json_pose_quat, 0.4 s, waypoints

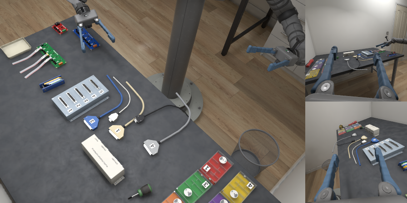R 431 -403 160, 78 54 -32, 54 -83 -9, 124. L 477 282 251, 42 -89 19, -87 -46 -21, 124. Camera 1351 -134 1073, -58 0 -82, -11 99 8
{"right": {"position": [0.431, -0.403, 0.160], "rotation": [0.199, -0.786, -0.207, -0.548], "gripper": 0.124}, "left": {"position": [0.477, 0.282, 0.251], "rotation": [0.340, 0.499, -0.396, 0.691], "gripper": 0.124}}

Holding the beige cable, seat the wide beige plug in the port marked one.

{"left": {"position": [0.604, 0.224, 0.253], "rotation": [0.373, 0.501, -0.136, 0.769]}}
